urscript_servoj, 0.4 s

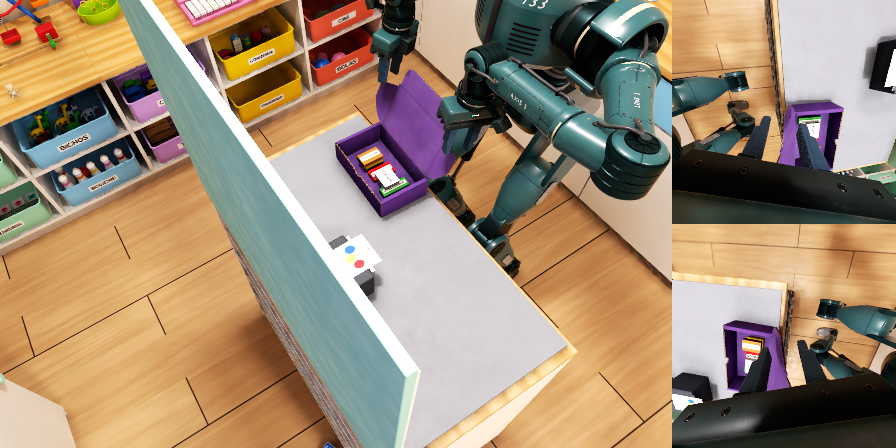R joints 93 44 -84 137 -90 95 164, 315 -132 987, 14 -1 -99, -94 -32 -13, 37. L joints 104 44 -95 136 92 -86 -15, 322 126 987, 14 -1 -99, 95 -29 14, 37. Torso joints 380. Base. Camera 869 644 1859, -23 -48 -85, -85 52 -6
servoj([1.6253, 0.7714, -1.4653, 2.3995, -1.5763, 1.6528, 2.8679]) # right
rq_move(168) # right
servoj([1.8160, 0.7594, -1.6652, 2.3778, 1.6027, -1.4927, -0.2549]) # left
rq_move(168) # left
set_torso([0.380])
set_base([0.000, 0.000, 0.0000])

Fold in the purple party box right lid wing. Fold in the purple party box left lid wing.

servoj([1.5728, 0.7571, -1.5128, 2.2953, -1.6677, 1.6166, 2.5914]) # right
rq_move(227) # right
servoj([1.7561, 0.7258, -1.7066, 2.2756, 1.5193, -1.4616, -0.5656]) # left
rq_move(227) # left
set_base([0.000, 0.000, -0.0003])
